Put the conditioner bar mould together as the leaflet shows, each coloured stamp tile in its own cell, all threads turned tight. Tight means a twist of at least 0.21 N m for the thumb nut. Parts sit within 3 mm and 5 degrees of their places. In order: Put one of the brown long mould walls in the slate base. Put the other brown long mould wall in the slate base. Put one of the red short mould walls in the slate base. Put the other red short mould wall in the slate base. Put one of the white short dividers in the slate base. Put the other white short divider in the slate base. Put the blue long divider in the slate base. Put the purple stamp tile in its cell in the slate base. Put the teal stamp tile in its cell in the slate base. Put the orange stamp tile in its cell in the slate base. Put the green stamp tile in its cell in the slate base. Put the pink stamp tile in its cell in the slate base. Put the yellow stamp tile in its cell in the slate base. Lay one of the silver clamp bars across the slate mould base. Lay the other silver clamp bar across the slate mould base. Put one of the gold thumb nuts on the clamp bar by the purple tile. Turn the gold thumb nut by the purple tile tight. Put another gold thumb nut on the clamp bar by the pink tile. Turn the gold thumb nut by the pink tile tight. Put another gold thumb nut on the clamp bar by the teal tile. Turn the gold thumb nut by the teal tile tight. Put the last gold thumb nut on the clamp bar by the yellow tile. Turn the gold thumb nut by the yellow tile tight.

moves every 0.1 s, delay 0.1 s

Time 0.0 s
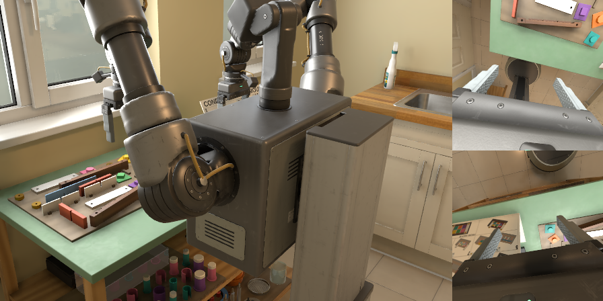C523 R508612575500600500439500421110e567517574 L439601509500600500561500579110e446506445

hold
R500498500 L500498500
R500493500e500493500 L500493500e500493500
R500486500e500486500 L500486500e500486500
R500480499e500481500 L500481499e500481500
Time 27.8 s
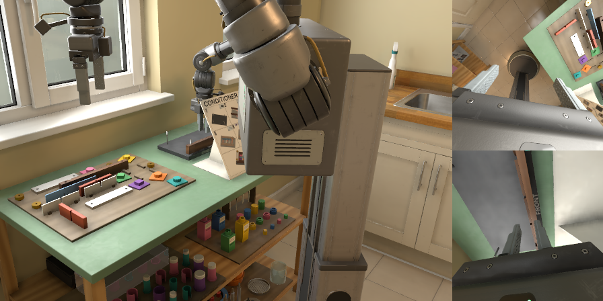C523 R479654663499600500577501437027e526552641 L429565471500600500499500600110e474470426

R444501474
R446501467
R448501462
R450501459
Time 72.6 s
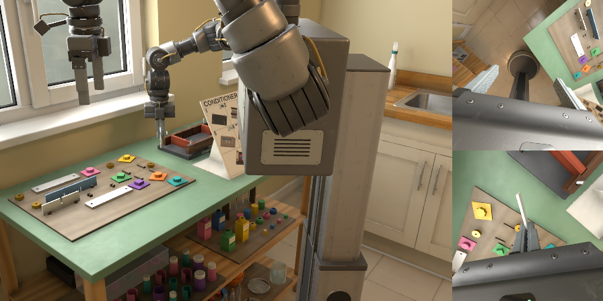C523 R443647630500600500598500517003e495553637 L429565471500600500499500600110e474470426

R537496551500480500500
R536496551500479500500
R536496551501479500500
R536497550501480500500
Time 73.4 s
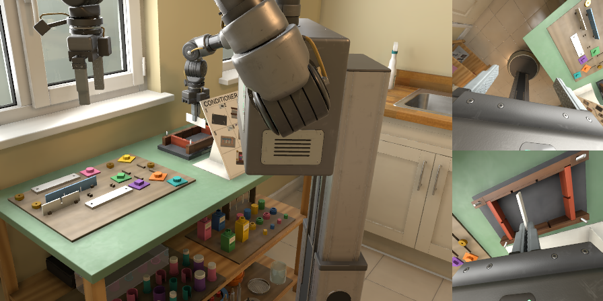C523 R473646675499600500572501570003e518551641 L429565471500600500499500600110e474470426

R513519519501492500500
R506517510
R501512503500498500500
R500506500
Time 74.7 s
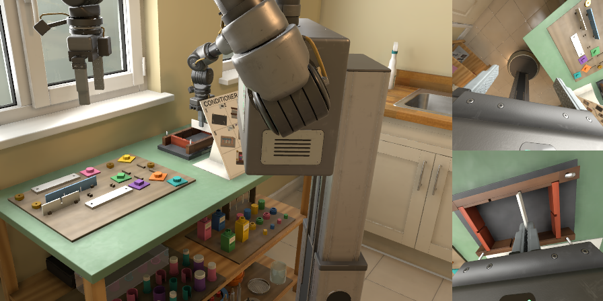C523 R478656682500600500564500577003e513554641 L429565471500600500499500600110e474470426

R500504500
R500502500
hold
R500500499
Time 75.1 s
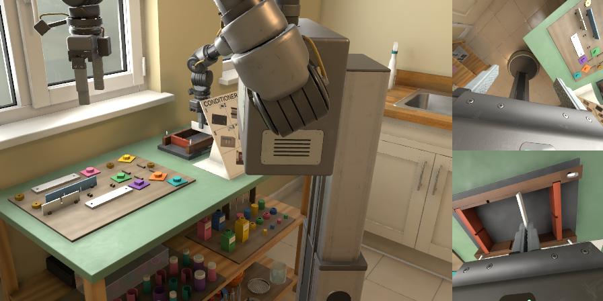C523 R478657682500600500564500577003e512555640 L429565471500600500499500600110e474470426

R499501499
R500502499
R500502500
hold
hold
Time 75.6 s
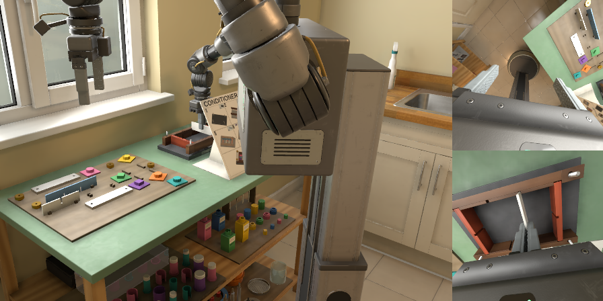C523 R478658682500600500564500577003e511555640 L429565471500600500499500600110e474470426

hold
R501506499
R500512499
R500515500
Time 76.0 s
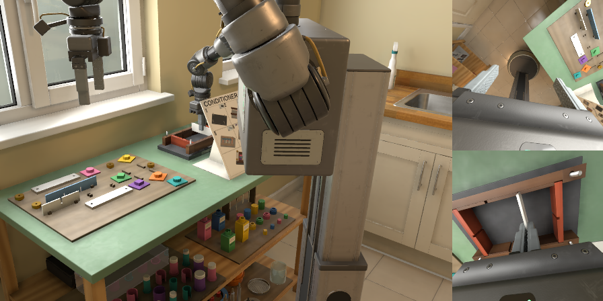C523 R478660682500600500564500577003e511556640 L429565471500600500499500600110e474470426

R500514500
R500510500
R500505500
hold
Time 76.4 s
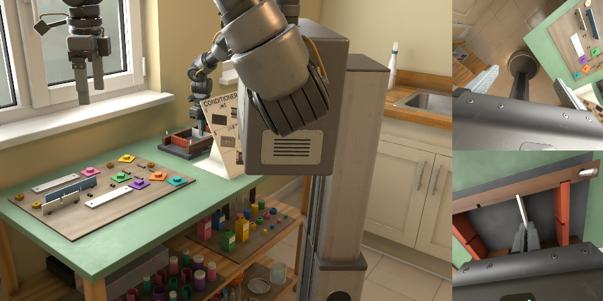C523 R478665682500600499564500577003e508559640 L429565472500600500499500600110e474470426

R500501500
hold
hold
R500501500500500500510
hold
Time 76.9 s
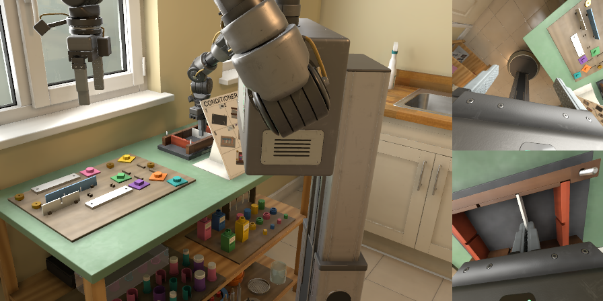C523 R478665682501600500564500577003e508559639 L429565471500600500499500600110e474470426

hold
hold
hold
hold
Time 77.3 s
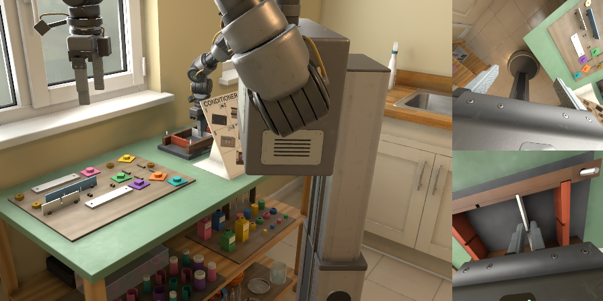C523 R478666682501600500564500577013e507559639 L429565472500600500499500600110e474470426

R500496500
R500491499
R499484498
R498477496500501500500
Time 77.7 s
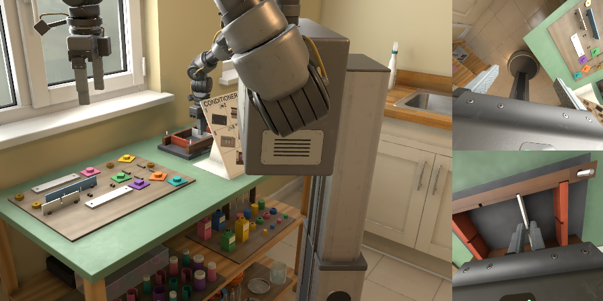C523 R478663682501600500564500577013e508558640 L429565471500600500499500600110e474470426

R492477489500503500500
R484482478500507500500
R475489466500511500507
R468495456500514500500
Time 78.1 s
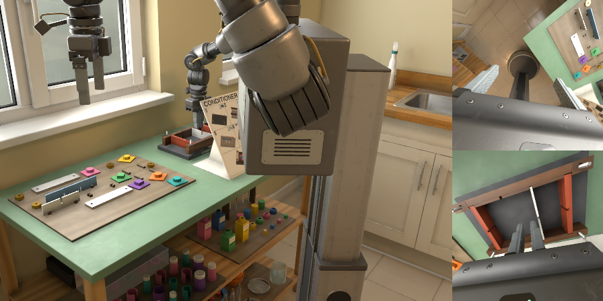C523 R473654675500600500570500571013e514554641 L429565472500600500499500600110e474470426

R463499451500515500500
R461501449500516500500
R461501448499517500500
R461501447499517500500
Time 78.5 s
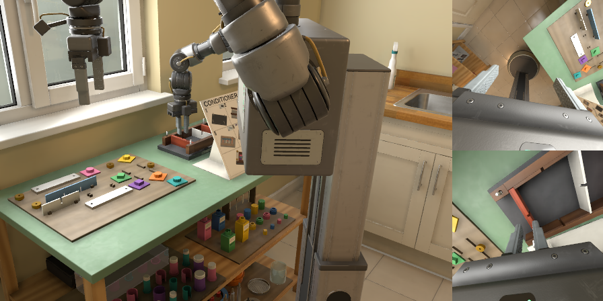C523 R458654653500600501585500553020e510554640 L429565471500600500499500600110e474470426

R462501448500517500500
R461501447500517500500e462504491
R461501447499516500500
R460500447499516500500
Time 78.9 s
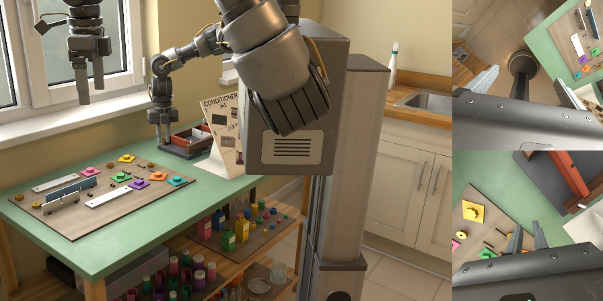C523 R441654629500600500595500530020e496556637 L429565472500600500499500600110e474469426

R461501447500517499500
R461501448500517500500
R461501447500517500500
R462501448500517500500e454508470
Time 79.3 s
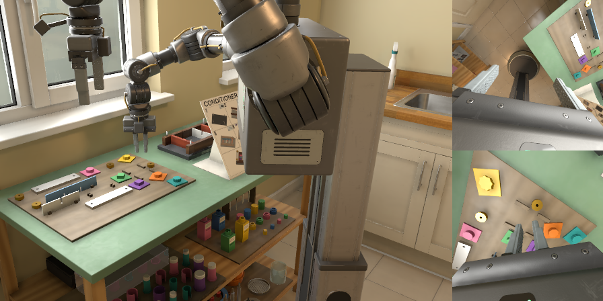C523 R424655606500600500600500505020e477560628 L429565471500600500499500600110e474469426

R461501447500517500500e455507466
R461501447500517500500e456506462
R461501447500516500500
R461501447500516500500e458502453
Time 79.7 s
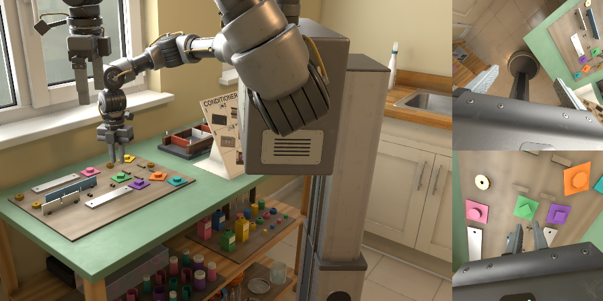C523 R408655582501600500598499479020e457563613 L429565471500600500499500600110e474469426

R461501447500517501500e461499450
R461500448500516501500
R462500449500516500500
R464502450500516500500e470501435
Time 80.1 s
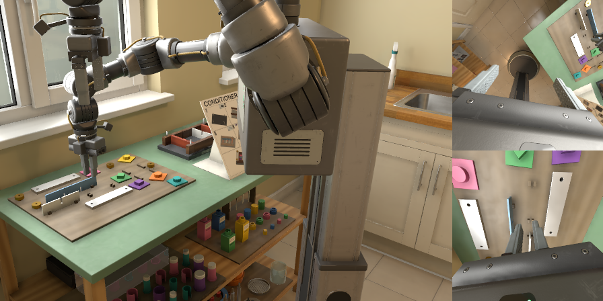C523 R391656558501600500589499455020e441564590 L429565471500600500499500600110e474469426

R467503456501514501500e478500437
R473504464501511501500e485505441
R481507475500508501500
R489508486500504501500
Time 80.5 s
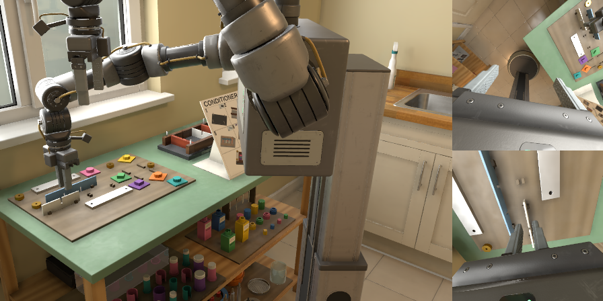C523 R379658539501600500579499438020e432565562 L428565471500600500499500600110e474470426

R495506495500502500500
R498503499500501500500
hold
hold
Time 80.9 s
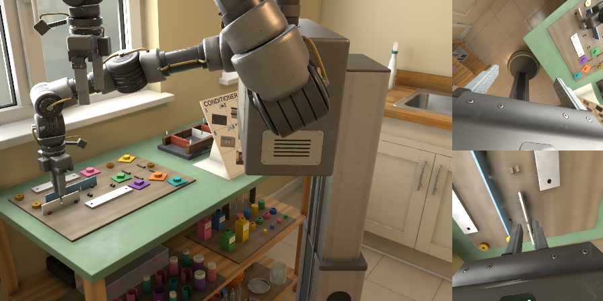C523 R377660537501600500577500436020e431568551 L429565471500600500499500600110e474470426

hold
R500505500500499501500
R500510500
R500516500
R500518500
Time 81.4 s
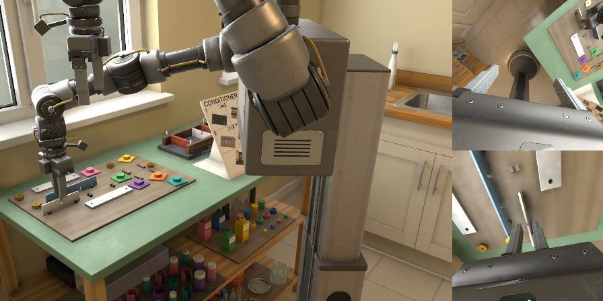C523 R377662537500600500577500437020e431570551 L429565471500600500499500600110e474470426

R500514499
R499508499
R500503500
hold
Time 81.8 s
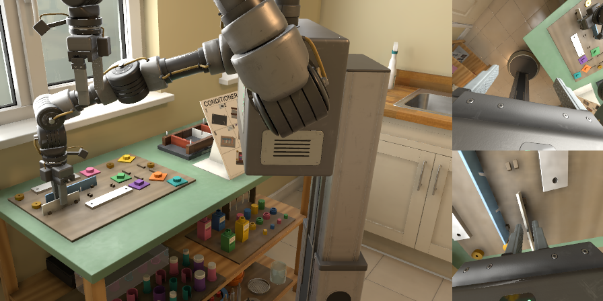C523 R376668537500600500577500437020e433574545 L429565471500600500499500600110e474470426

hold
R500500500500500500480
hold
hold
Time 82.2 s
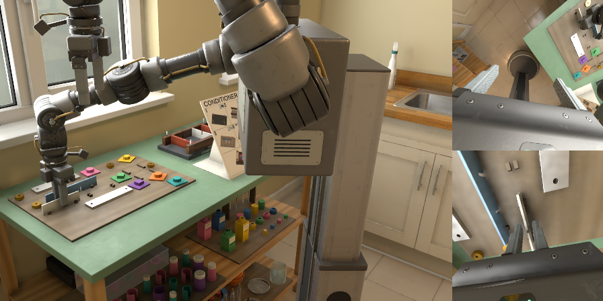C523 R377668537500600500577500437020e433575545 L429565472500600500499500600110e474470426

hold
hold
hold
R500495500
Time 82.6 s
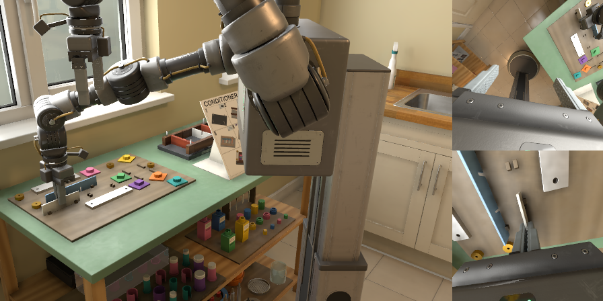C523 R377668537500600500577500437003e433575545 L429565471500600500499500600110e474470426

R501489501
R504482506500498500500
R509477512500495500500
R519479525499491500500
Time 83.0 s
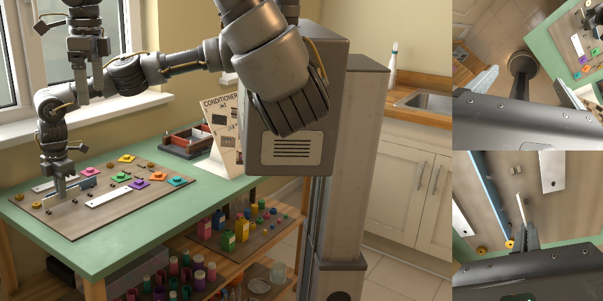C523 R378663539499600500579501439003e432571552 L428565471500600500499500600110e474470426

R527483537499488500500
R534488547500485499500
R538492551500483499500e526486564
R540494552500482499500
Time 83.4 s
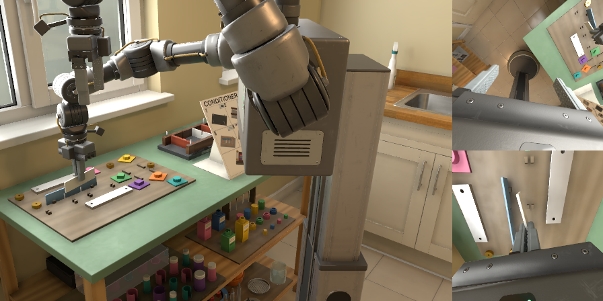C523 R389656556499600500589501455003e437565580 L429565472500600500499500600110e474470426

R540494553500482499500
R539493552500482499500
R539493553500482500500
R539494553500482500500
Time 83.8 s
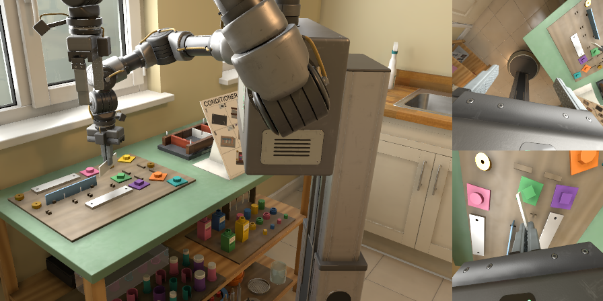C523 R406653580499600500598501482003e451559606 L429565471500600500499500600110e474470426

R540494553500482499500
R540493553500482499500
R538493552500482500500e545489530
R539494552500482500500e545488526
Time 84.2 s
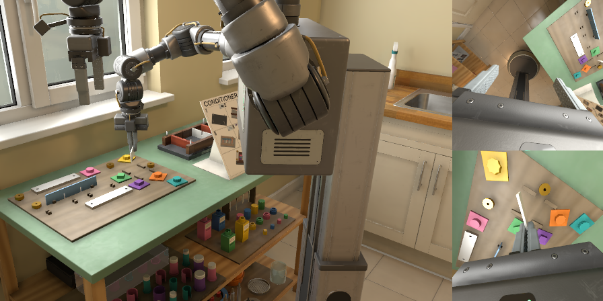C523 R423650604499600500600501509003e470555624 L429565471500600500499500600110e474470426

R538494551500483500500e546492522
R539493553500483499500
R540493553501482499500
R539493553501481500500
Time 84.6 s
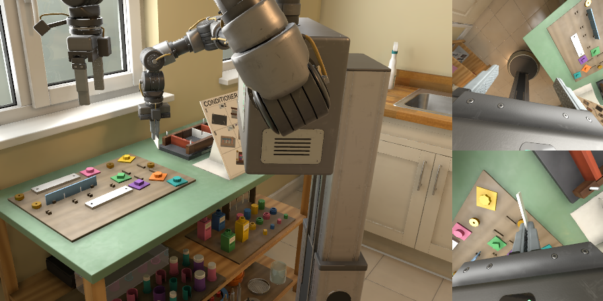C523 R439647628500600500594500535003e490552635 L429565471500600500499500600110e474469426

R538493552500482500500
R538493551500482500500
R539494552501481500500
R537498549501482500500
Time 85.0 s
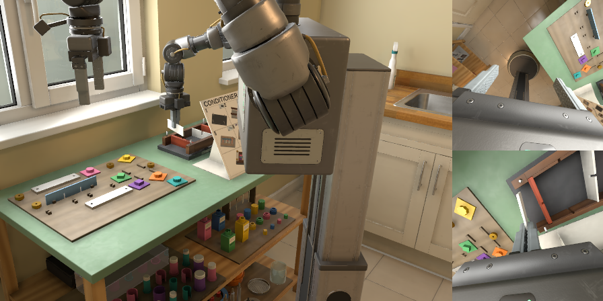C523 R455645651500600500580501560003e508551640 L429565471500600500499500600110e474469426

R533504544500484500500
R525512534500488500500
R516518522501492500500
R507517511
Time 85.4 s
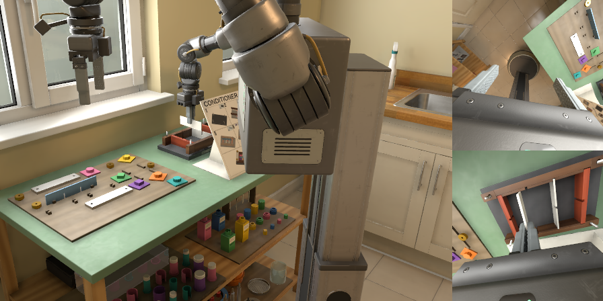C523 R468648669500600499566501575003e515551641 L429565472500600500499500600110e474469426

R503513504
R501506500
R500501499500499500500
hold
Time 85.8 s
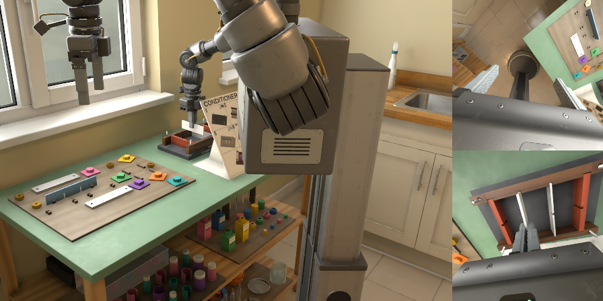C523 R469653671500600500564500577003e514552641 L429565471500600500499500600110e474469426

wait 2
R500500499
R500501499
R500503499
R500505499500501500500
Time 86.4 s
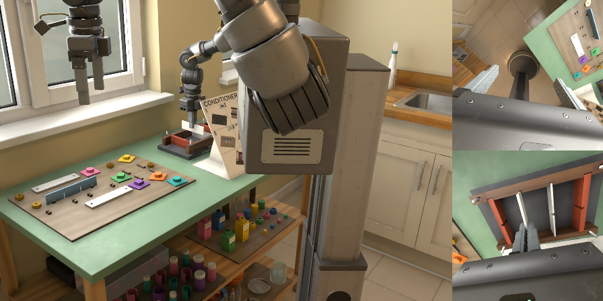C523 R469653671500600500564500577003e513552641 L429565471500600500499500600110e474469426

R500507499
R499507500
R499506500
R500504500
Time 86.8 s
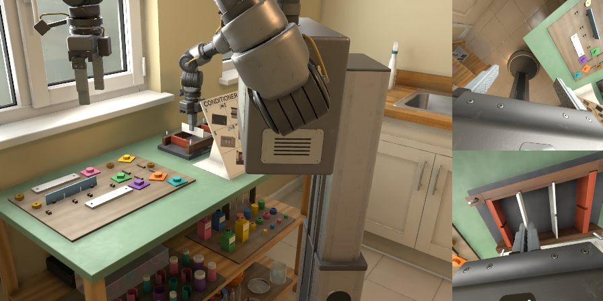C523 R469656670500600500564500577003e512553641 L429565471500600500499500600110e474469426

R500501500
R501500500
R500500499
R499501499
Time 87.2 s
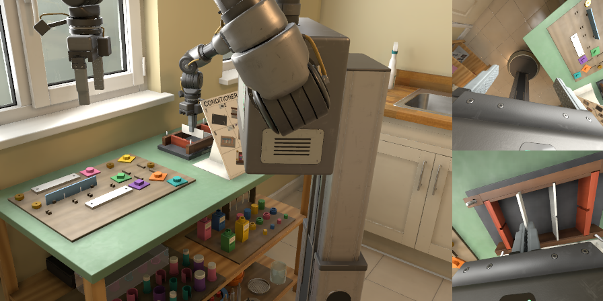C523 R469657671500600500564500577003e511553640 L429565471500600500499500600110e474469426

R500502499
R500502499
R500501500500500500500
hold
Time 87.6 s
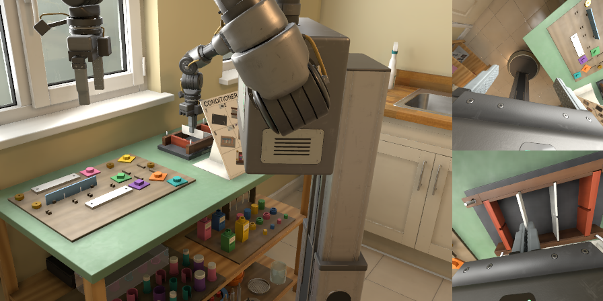C523 R469658670500600500564500577003e511554640 L429565472500600500499500600110e474469426

hold
hold
R500501499
R500503499
R500507500
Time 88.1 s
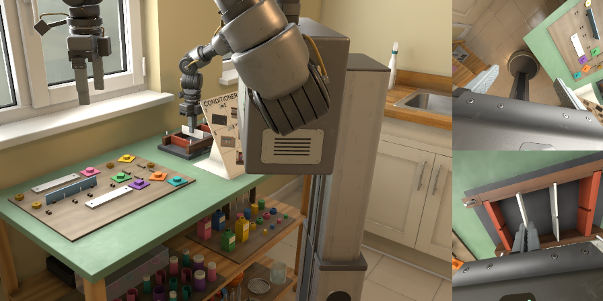C523 R469658671500600500564500577003e511554640 L429565471500600500499500600110e474469426

R500510500
R500512500
R500513500
R500510500
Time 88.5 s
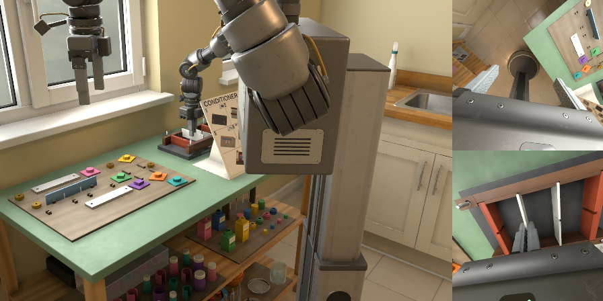C523 R469662670500600500564500577003e508555640 L429565471500600500499500600110e474469426

R500505499
R501502499
hold
hold
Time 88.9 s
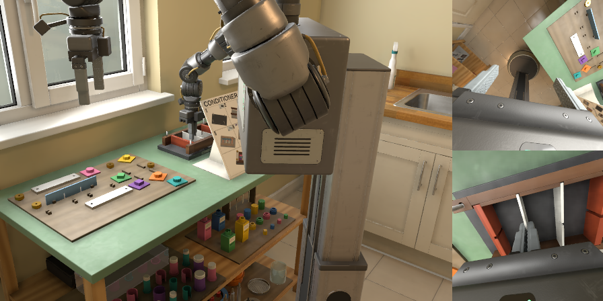C523 R469665670500600500564500577003e507556639 L429565471500600500499500600110e474469426

R500501500
R500501500500500500510
hold
hold
hold
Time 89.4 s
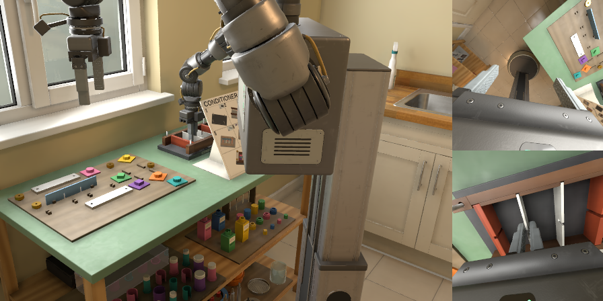C523 R469665670500600500564500577013e507557639 L429565471500600500499500600110e474469426

R500499500
R500494500
R500488499
R499481498500501500500
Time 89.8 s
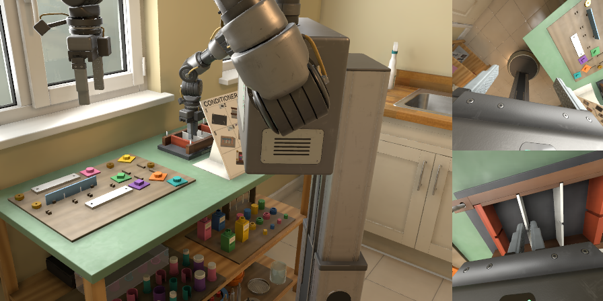C523 R469664671500600500564500577013e507556640 L429565471500600500499500600110e474469426

R496477495500502500500
R489480486500506500500
R479485476500510500507
R470492466500514499500
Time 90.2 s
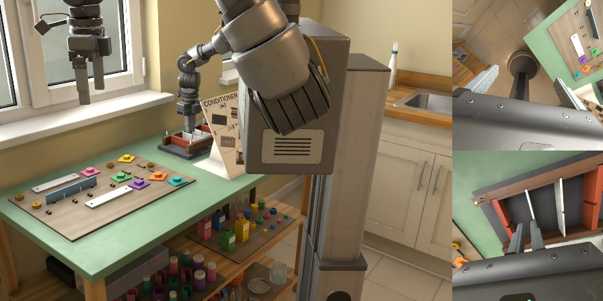C523 R465655666500600500569500572013e511553640 L429565472500600500499500600110e474469426

R463497458500517499500
R459500453500519500500e472499496
R459501453500520500500e469499493
R458500452500520500500e463502491
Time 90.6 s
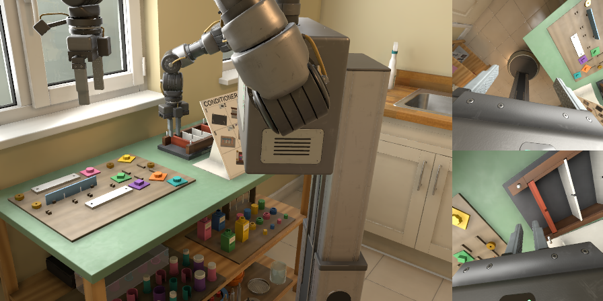C523 R450654647500600501586500552020e503553639 L429565471500600500499500600110e474469426

R460501452500520500500e461504489
R459501452499520500500e460502485
R459501452499520500500e459505483
R459502452500520500500e456505479
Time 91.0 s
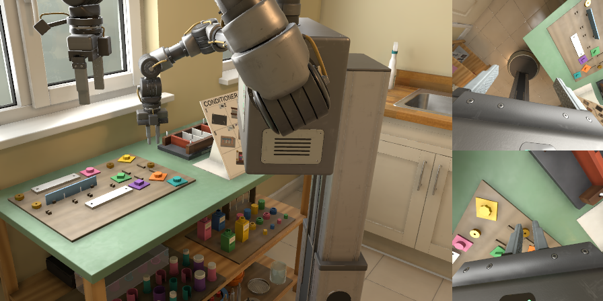C523 R432654625500600500597500523020e486554633 L429565471500600500499500600110e474469426

R460501452500520500500
R458500451500521501500
R459502452500520500500
R459501453500520500500
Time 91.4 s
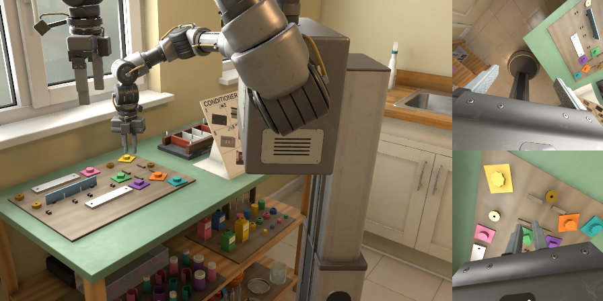C523 R414655604500600500600500492020e467557622 L429565471500600500499500600110e474469426

R459501452500520500500
R459501451500520500500
R459501452500520501500
R460502454500519501500
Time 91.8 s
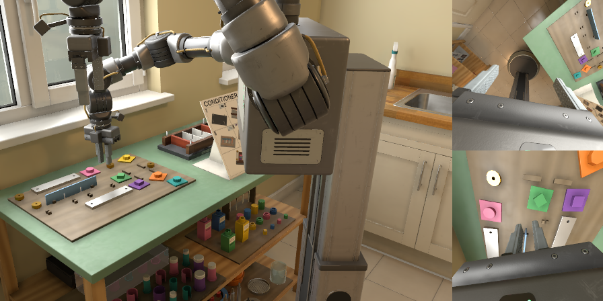C523 R397656582501600500593499463020e450561605 L429565471500600500499500600110e474469426

R463503457500518500500
R469504464500515500500
R477505473501511501500
R486507483501507501500
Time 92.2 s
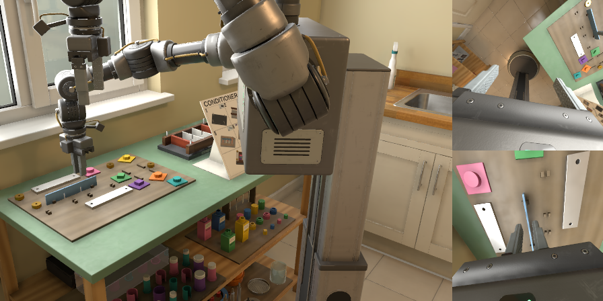C523 R382657564501600500580499440020e437565581 L428565471500600500499500600110e474469426

R493507492
R497505498500501500500
hold
hold
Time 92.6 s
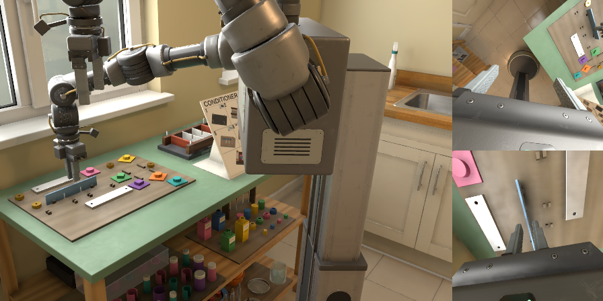C523 R380660561501600500577500437020e434568571 L429565471500600500499500600110e474469426

hold
R500504499500500501500
R500510499
R500515500
R500518500
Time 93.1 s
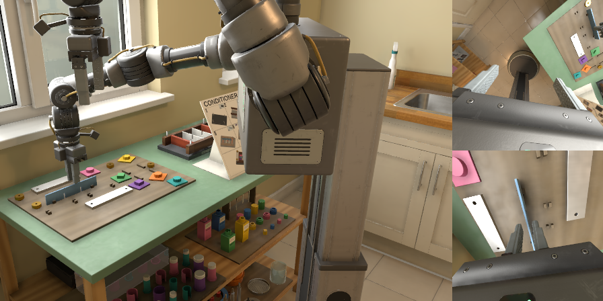C523 R380662560500600500577500437020e435569570 L429565471500600500499500600110e474469426

R500514499
R500508500
hold
R500501500
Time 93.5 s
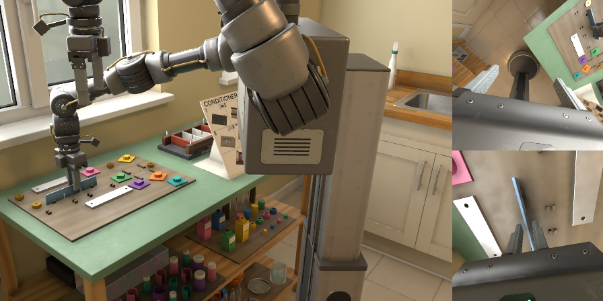C523 R379668560500600500577500437020e435573566 L428565471500600500499500600110e474469426

R500500500500500501480
R500500500
hold
hold
